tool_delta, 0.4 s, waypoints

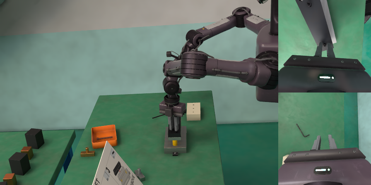R 80 895 2144, -53 81 23, 0 -28 96, 26. L 68 941 1699, 0 100 0, 87 0 -49, 15. Base. Camera 1053, -4 41 91, 100 9 0

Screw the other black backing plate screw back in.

R500500500 L500500500500500398500 B500500500
